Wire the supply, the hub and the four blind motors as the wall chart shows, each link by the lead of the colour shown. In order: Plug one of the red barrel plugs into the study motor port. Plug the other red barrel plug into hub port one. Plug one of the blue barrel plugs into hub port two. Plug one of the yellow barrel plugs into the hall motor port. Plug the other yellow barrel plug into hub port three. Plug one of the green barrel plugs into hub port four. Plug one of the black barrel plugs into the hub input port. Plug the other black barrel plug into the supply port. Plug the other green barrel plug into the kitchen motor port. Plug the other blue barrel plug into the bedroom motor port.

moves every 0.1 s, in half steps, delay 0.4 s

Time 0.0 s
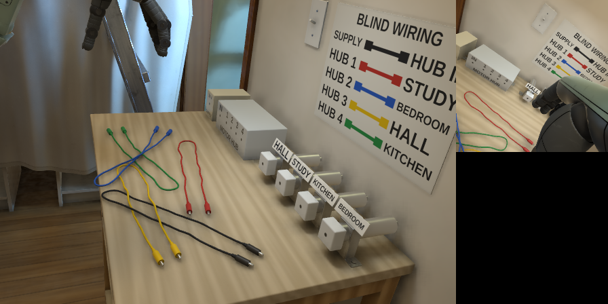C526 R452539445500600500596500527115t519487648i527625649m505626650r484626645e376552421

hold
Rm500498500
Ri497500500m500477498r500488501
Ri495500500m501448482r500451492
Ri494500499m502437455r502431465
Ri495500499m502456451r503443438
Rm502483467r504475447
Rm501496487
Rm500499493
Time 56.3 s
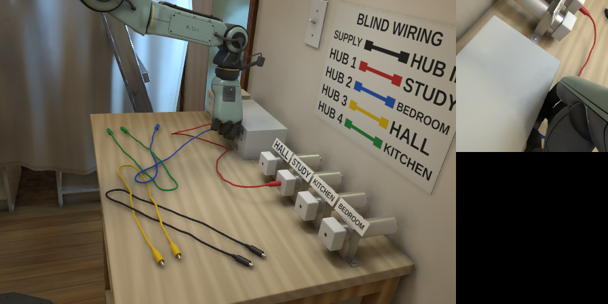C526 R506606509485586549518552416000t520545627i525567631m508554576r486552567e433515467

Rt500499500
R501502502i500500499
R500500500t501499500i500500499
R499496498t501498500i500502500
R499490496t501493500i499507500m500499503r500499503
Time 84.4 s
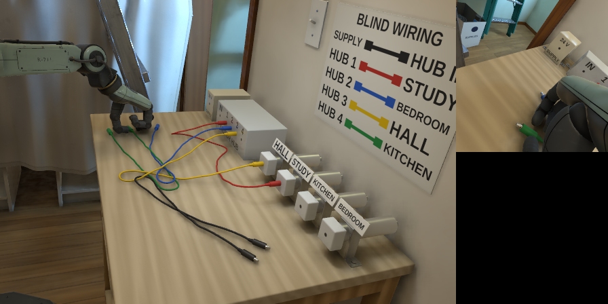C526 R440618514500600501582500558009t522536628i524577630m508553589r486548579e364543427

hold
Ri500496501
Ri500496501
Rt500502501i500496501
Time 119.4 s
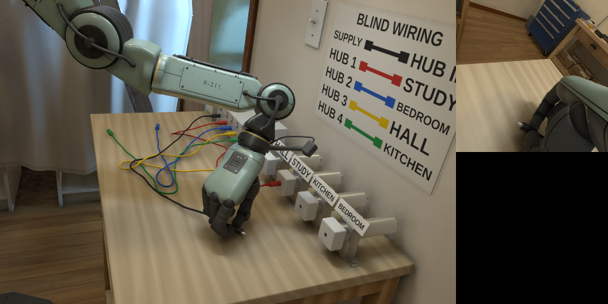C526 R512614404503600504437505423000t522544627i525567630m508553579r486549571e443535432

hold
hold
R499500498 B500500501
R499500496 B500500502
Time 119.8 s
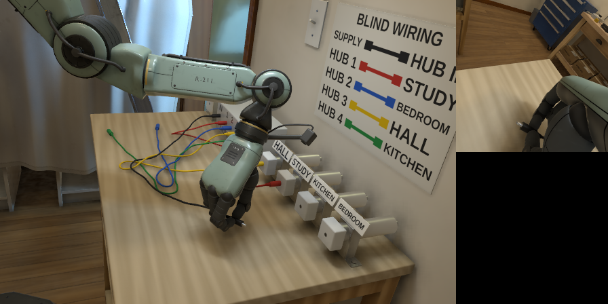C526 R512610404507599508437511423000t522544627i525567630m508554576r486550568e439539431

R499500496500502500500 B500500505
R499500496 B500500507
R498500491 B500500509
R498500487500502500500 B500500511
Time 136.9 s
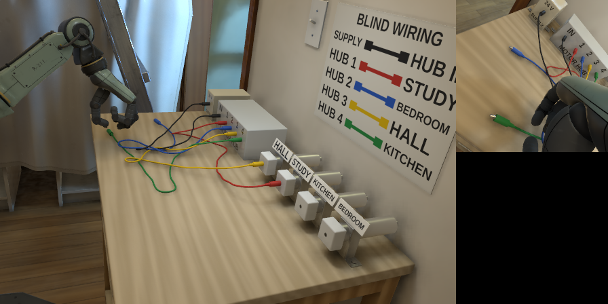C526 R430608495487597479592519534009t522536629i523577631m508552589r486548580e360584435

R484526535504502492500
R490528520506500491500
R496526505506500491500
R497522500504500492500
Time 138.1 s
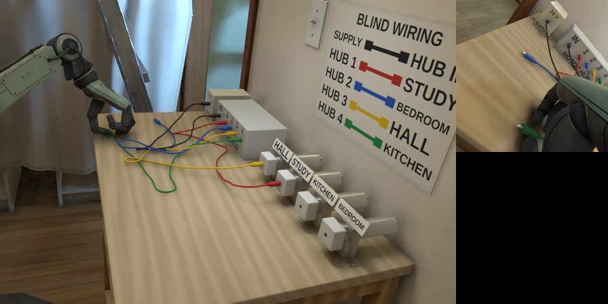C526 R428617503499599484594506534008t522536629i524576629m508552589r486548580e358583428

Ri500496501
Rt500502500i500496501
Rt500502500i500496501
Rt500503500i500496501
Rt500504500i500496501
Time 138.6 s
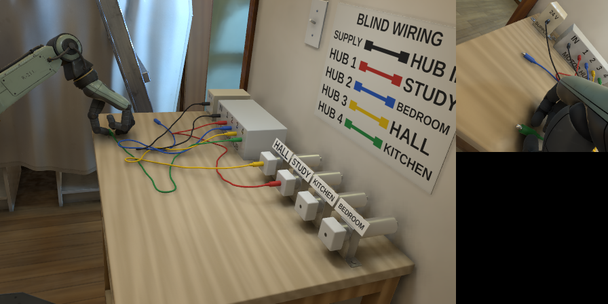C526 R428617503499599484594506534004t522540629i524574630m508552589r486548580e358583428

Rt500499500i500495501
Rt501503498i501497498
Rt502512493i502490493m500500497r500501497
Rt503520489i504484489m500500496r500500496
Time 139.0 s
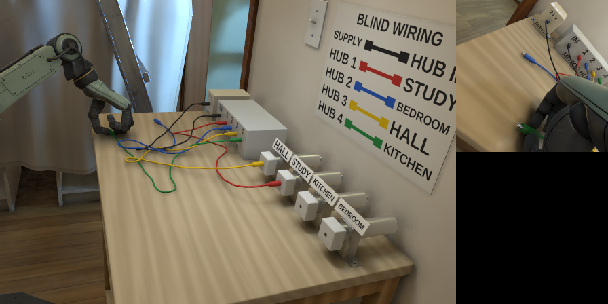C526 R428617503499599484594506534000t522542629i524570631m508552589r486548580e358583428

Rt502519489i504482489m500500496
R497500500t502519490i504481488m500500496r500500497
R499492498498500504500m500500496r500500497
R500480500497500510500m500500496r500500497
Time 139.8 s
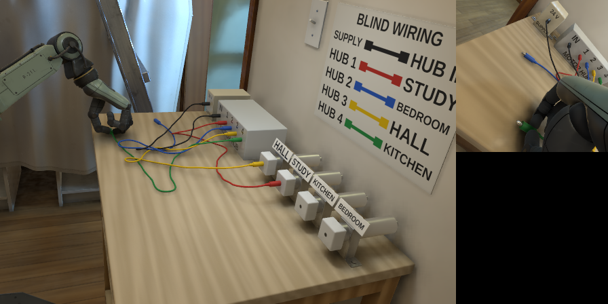C526 R427616503497599483594509534000t523545627i525569630m508552582r486549573e358583429

hold
R500500500498498501500
Rm500501499r500502499
hold
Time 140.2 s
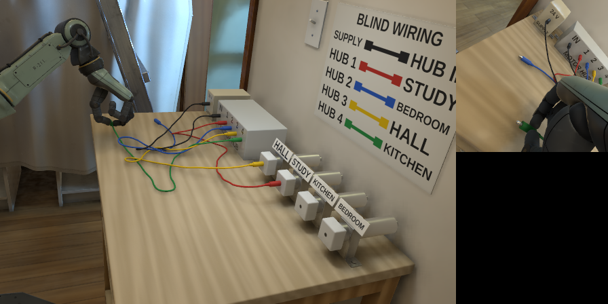C526 R427609503490598481593516533000t523545627i525568630m508552577r486550570e362584436

R502498499
R505490494498502504500
R513480485497506510500
R533466470498512511500
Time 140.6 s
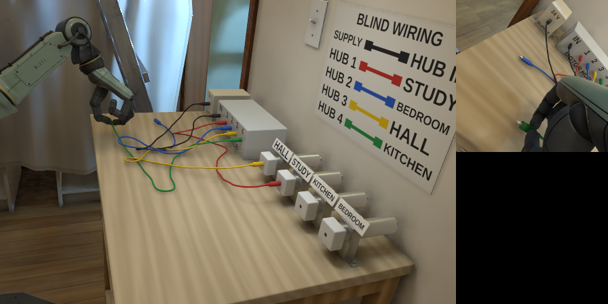C526 R427609503489597480592517534000t523545628i524568630m508554576r486552568e362584436

R549460452500520513500
R564468432503532510500
R577482416507544502500
R583490407506550495500
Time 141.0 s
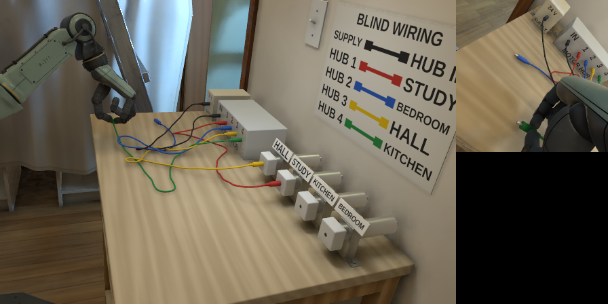C526 R429606501484597480593522531000t523545628i524568630m508554576r486552567e364584439

R586494405507554492500
R586498405507556490500
R587498403505556486500t501517491
R587496403503554488500
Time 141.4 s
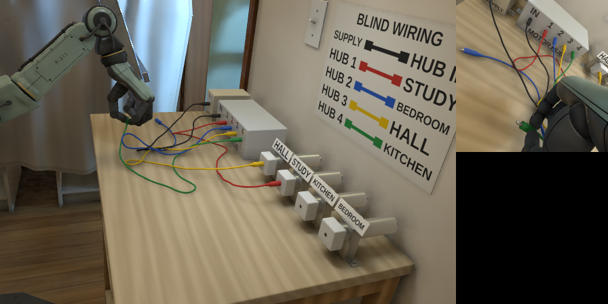C526 R444600485475596490596526506000t523545628i524568630m508554576r486552567e370584444

R586496405503554488500
R585498407502554486500
R585498407499554486500
R585496407499554486500
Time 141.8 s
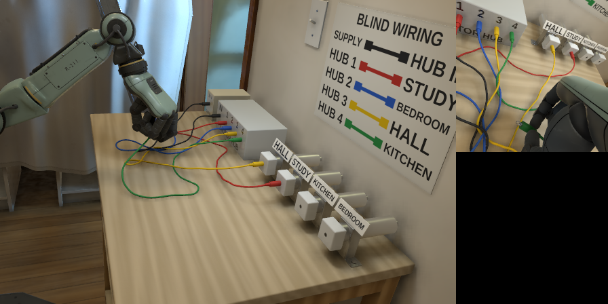C526 R463599465480598506592521467000t523545628i524568631m508554576r486552567e375584445

R585496407498556484500
R585496407496556485500
R587496409495552486500
R586498412495548486500i505480486
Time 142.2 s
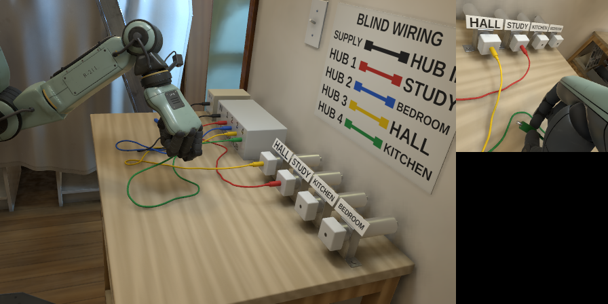C526 R482599444492599514573515433000t523545628i524568631m508554576r486552567e386582444

R581502415495544486500
R573506424496530491500
R563510437496516495500
R546510455
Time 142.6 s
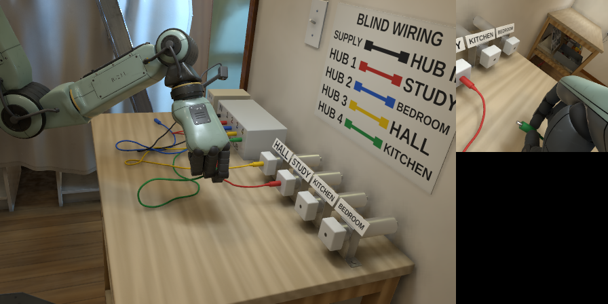C526 R502598424507599514542509410000t523545628i524568631m508554576r486552567e402578442

R529508473498502497500
R513504488
hold
hold
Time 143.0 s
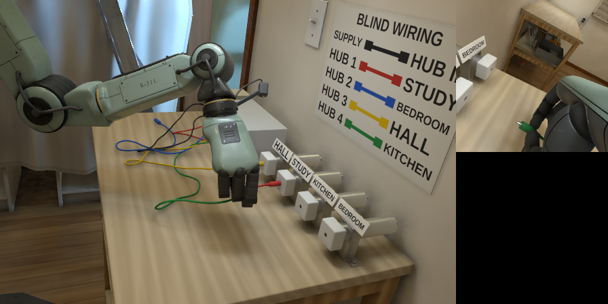C526 R517600408513599510524507403000t523545628i524568631m508554576r486552567e416571438

hold
hold
hold
R500500503t501517492i505479485
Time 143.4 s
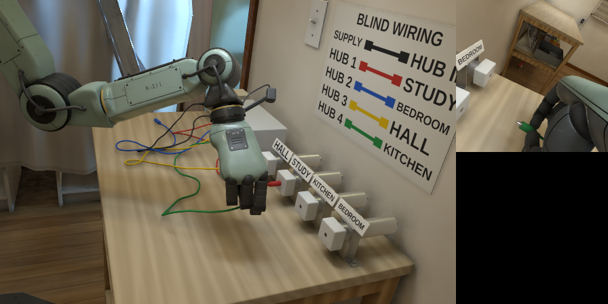C526 R520600405515599509524506403000t523545628i524568631m508554576r486552567e418570436

hold
hold
hold
R518508507497500510500
R535516513495500516500
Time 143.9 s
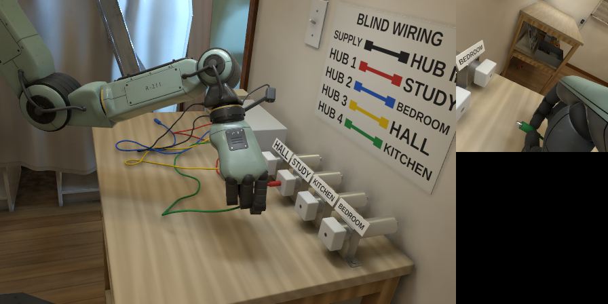C526 R520601406515598509524505403000t523545628i524568631m508554576r486552567e418570437

R544516514495500519500
R544516514495500519500
R541512514495500519500
R537510515497500515500
R532506513497500510500
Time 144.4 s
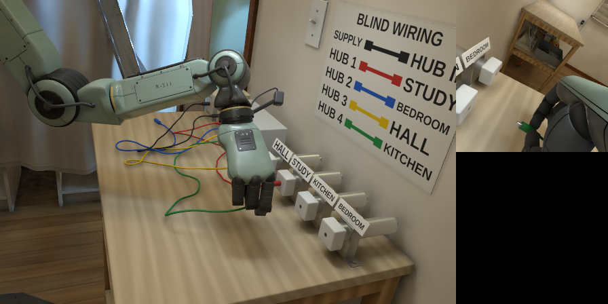C526 R523602407508599507523505403000t523545628i524568631m508554576r486552567e424566437

R526504511499500506500
hold
hold
R499498498499500498500
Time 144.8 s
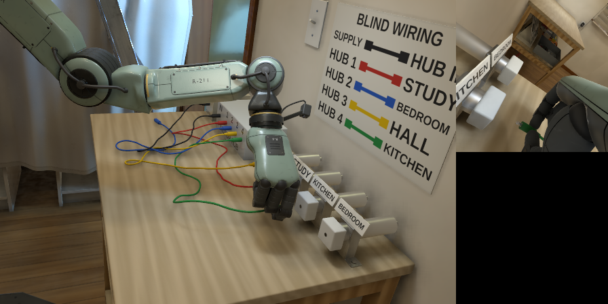C526 R532606410494600504522505403000t523545628i524568631m508554576r486552567e438554439

hold
hold
R508500504
R514500505
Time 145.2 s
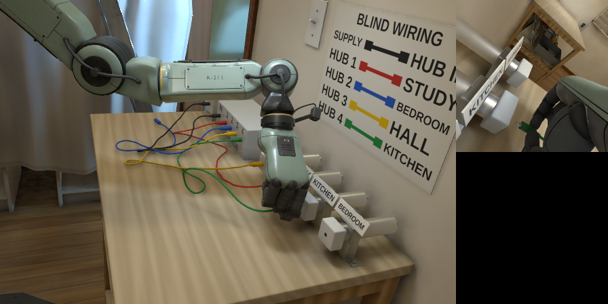C526 R535606411491600503522505403000t523545628i524568631m508554576r486552567e443549440

R515498506
R515498506
R513498508500498500500
R513498508
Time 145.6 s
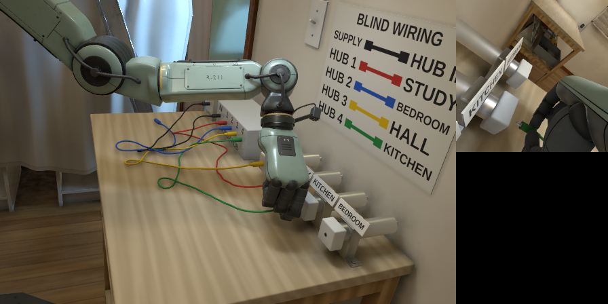C526 R535606411491600503522505403000t523545628i524568631m508554576r486552567e443549440

R514498509
R518498514t501516492i505479483
R521498517
R523498517
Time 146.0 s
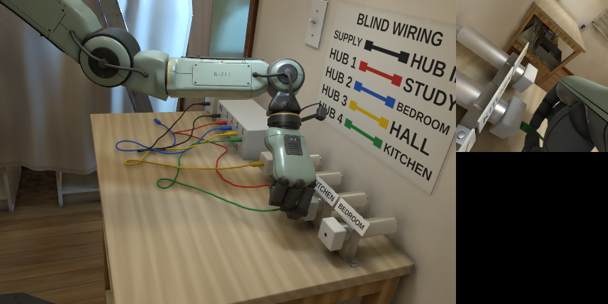C526 R539606413491600503523505403000t523545628i524568631m508554576r486552567e447545441

hold
R512500509
R504500505
R498498504t506515493
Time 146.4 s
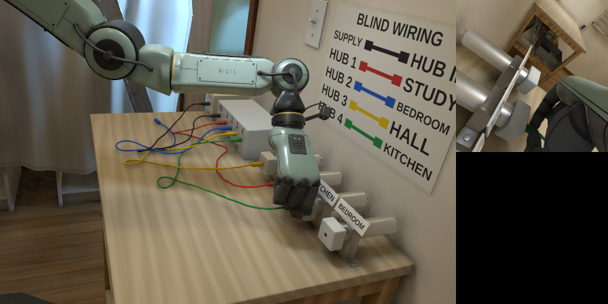C526 R541606414491600503522505403000t519546628i524569631m508554576r486552567e449541441

R498498504
hold
R500500503
hold
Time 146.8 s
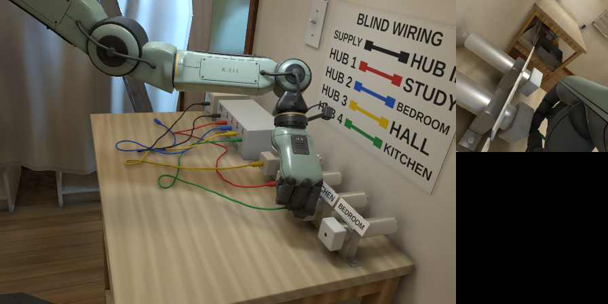C526 R542606414492600503522505403000t519546628i525568631m508554576r486552567e450540441

Rt504512495i503483488
Rt501504499i501494497
Rt499500500i499500500
Rt499499500i499501500
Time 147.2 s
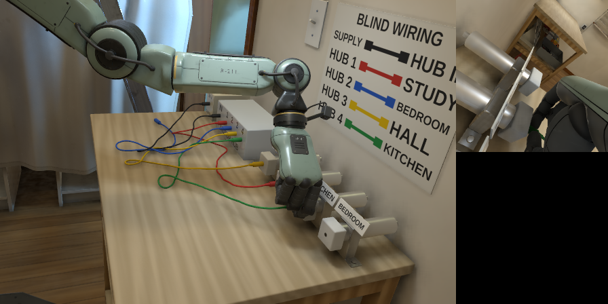C526 R541606414492600503523505403000t520546628i525568630m508554576r486552567e449541441

R501500502500500500500
Rt500499499i500500499
R500500500t501497499i500502499
Rt502492501i500507499m500499504r500498503
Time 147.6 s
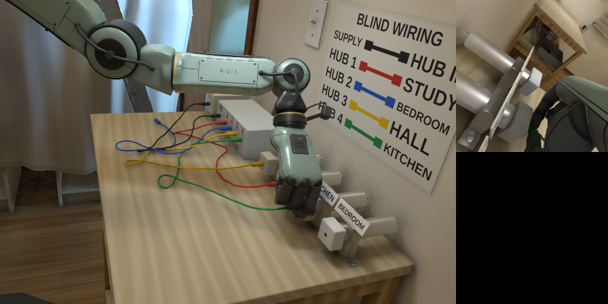C526 R541606414491600503523505403000t520545628i525569631m508554576r486552567e449541441

Rt502493501i499507500m500499507r500497507
Ri499504501m500500507r500497508
Rt501499500m500500507r500499507
Ri500499500m500499506r500500505
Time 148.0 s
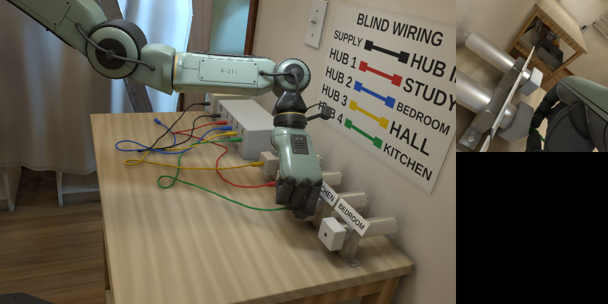C526 R542606414491600503523505403002t520542627i524572630m508554576r486552568e449541441

Rm500499505r500500503
hold
R499496498
R495488496r500500501
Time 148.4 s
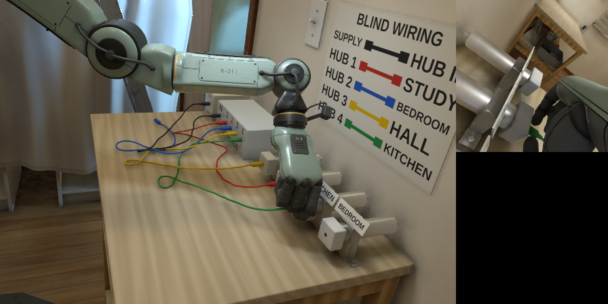C526 R542606414491600503523505403010t522536628i523577631m508553586r486549577e449541441

R489480496500500497500
R478478494502500493500
R467478493502498493500
R460480493502498493500
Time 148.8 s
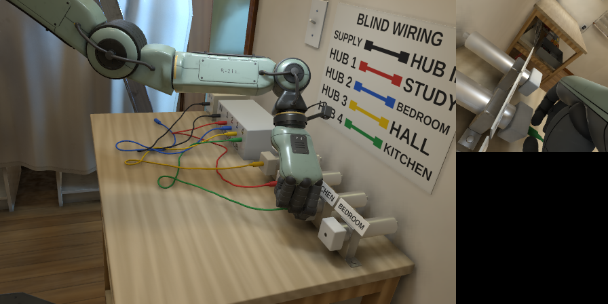C526 R541605414491600503523505403009t522536628i524577631m508552589r486549579e449541441

R455484507502492493500
R451488525504484495500
R449492542505476496500
R444496568504464499500
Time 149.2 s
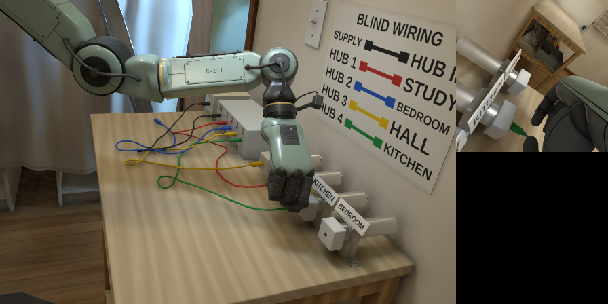C526 R536600413496600504524505403009t522536628i524577631m508552589r486549580e443550440

R437500593505454504500
R436502604504450505500
R437504608504448505500
R437504608505448506500
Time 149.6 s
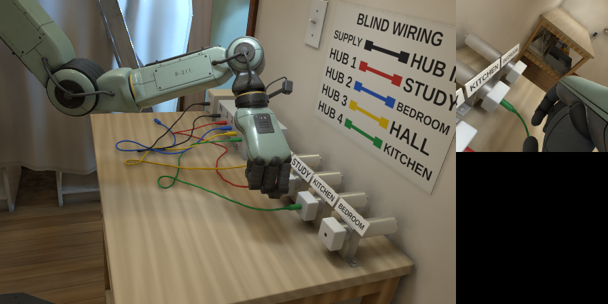C526 R526598419500600507538506408009t522536628i524577631m508552589r486549580e429562441

R436502607505450506500
R436502607503448508500
R437502608503448508500
R437502608503448508500
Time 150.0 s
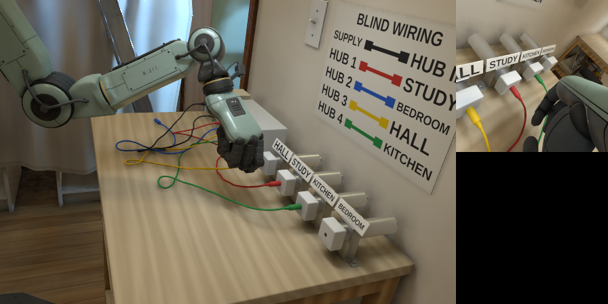C526 R511598442495600508570509429009t522536628i524577631m508552589r486549580e414572446

R436502607503448508500
R437502608503448508500
R437502608503448508500
R438502610500450507500
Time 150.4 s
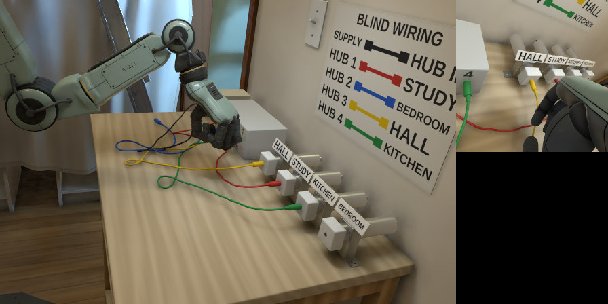C526 R497598466488599506591513461009t522536628i524577631m508552589r486549580e402577450

R436502611500448507500
R434502611500448507500
R436504607500450507500
R440506603501452504500
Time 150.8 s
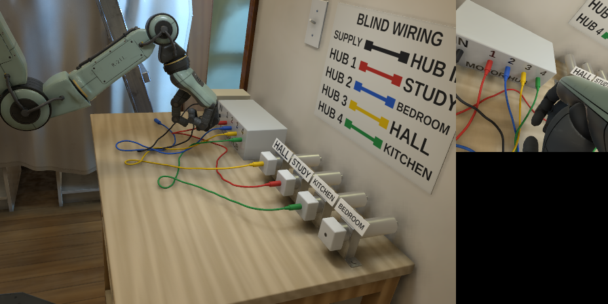C526 R483598489482598500598518498009t522536628i524577631m508552589r486549580e395579454

R447514593503458500500
R461530565506470495500
R475544537510482490500
R489542516509492488500
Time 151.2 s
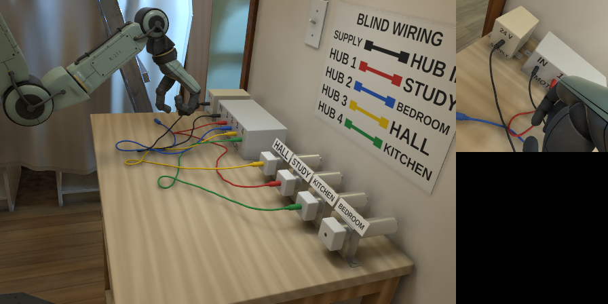C526 R468599512480597491591522535009t522536628i524577631m508552589r486549580e393579459

R496530505508498491500
R500516500
R500506500502500499500
hold
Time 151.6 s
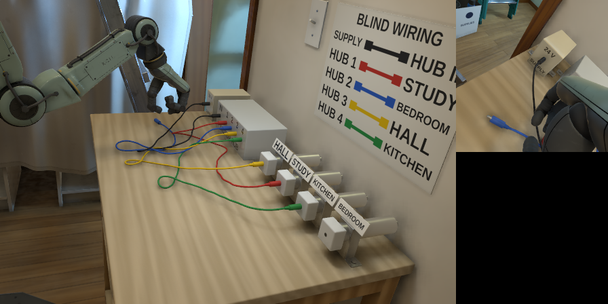C526 R461606524487599491583516553009t522536628i524577631m508552589r486549580e388580460

R500500500
hold
hold
hold
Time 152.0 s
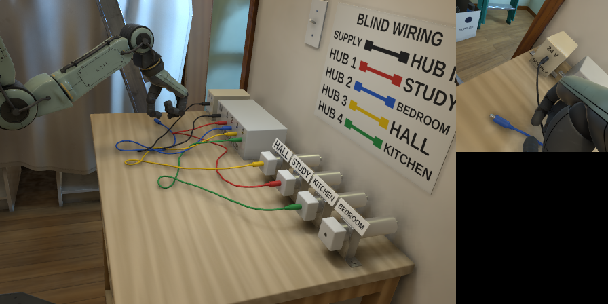C526 R461609525490599493583512554009t522536628i524577631m508552589r486549580e384581457

R499500498
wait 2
R500500503
R492504513500500497500
R483512528504500495500
R477520535505498494500
R475524537504498492500
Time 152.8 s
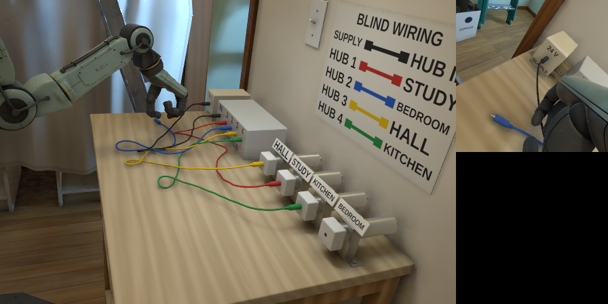C526 R461609524490599494583512554009t522536628i524577631m508552589r486549580e384581457

R484528525506500491500
R494526509507500492500
R499522498505500494500
R500516497504500495500
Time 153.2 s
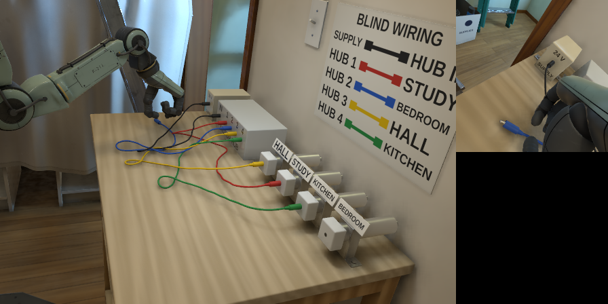C526 R458611530493600495584508554009t522536628i524577631m508552589r486549580e382582456

R500510500503500498500
R500504500502500499500
hold
hold
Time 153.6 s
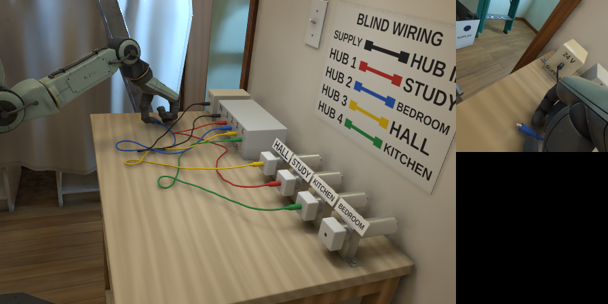C526 R456617533499600499584502555009t522536628i524577631m508552589r486549580e377583454

Rt500503500i500498501
Rt500504500i500496501
hold
Rt500502500i500496500
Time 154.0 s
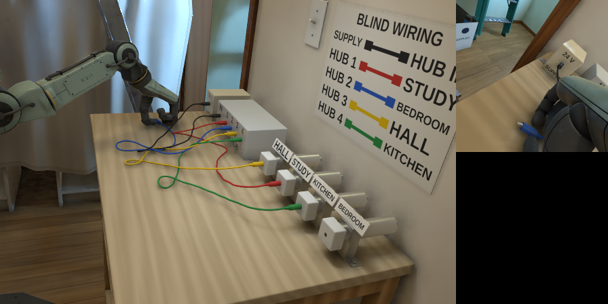C526 R457618533500600500584499555008t522536628i524576630m508552589r486549580e376583452

Ri500496500
Rt500502500i500496500
Rt500503500i500496501
Rt501499500i500501501
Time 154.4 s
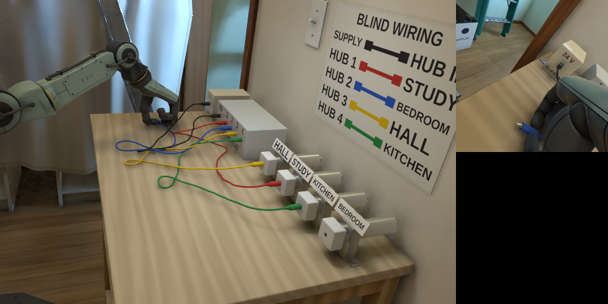C526 R457618533500600501584499555003t522540628i524572630m508552589r486549580e376583453

R499504498t501507497i501494497m500500498r500500498
Rt502515492i503487492m500500496r500500496
Rt503520489i504482489
Rm500500496r500500496
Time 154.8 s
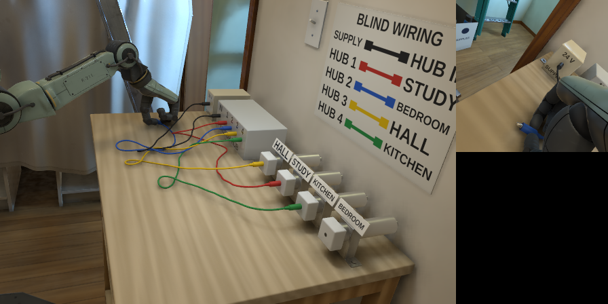C526 R457617533500600500584499555000t522541629i524568630m508552589r486549580e376583453

R500500500498500501500t503518491i503481489m500500496r500500497
R500494500497500502500m500500496r500500497
R500484500496500505500i504481488m500500496r500501497
R500470500494500509500m500500496r500501497
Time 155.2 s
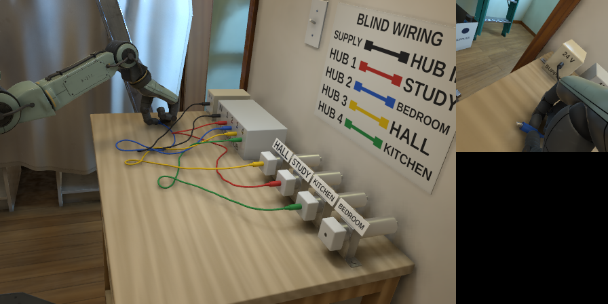C526 R457618533500600500584499555000t522544627i525567629m508552585r486549576e376583452

R503466500493500510500
R502468503494500509500m500501497r500501497
R501478502496500508500
hold
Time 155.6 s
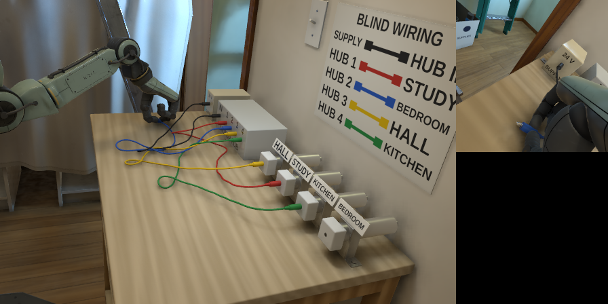C526 R456615533497600498584503555000t522544627i525567630m508552580r486549572e378583454

Rm500501499r500501499
hold
hold
R502488496497502502500
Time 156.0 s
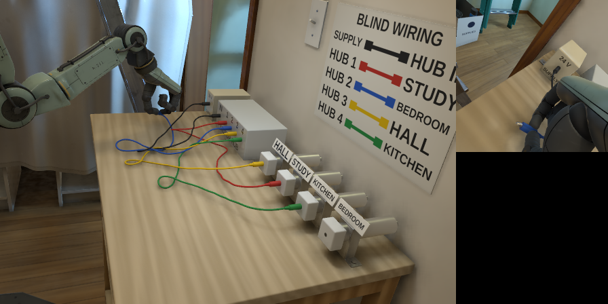C526 R456610533491599495583510554000t522544627i525567630m508553576r486551569e383581458

R504472489496504505500
R510456477494510509500
R515446461492516513500
R525448441496526511500
R535462421498534507500
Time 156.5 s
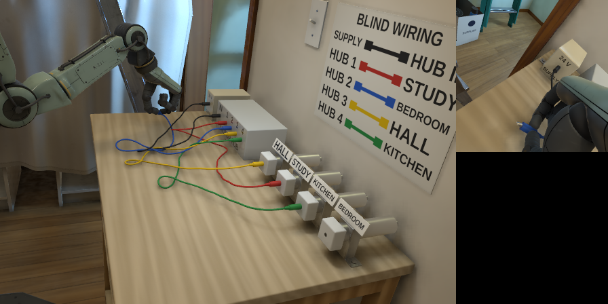C526 R456609533490599494584512554000t522544627i525567630m508554576r486551568e384581459

R543474404501540504500
R546480395501544502500
R546484392503544500500
R546486395502544499500
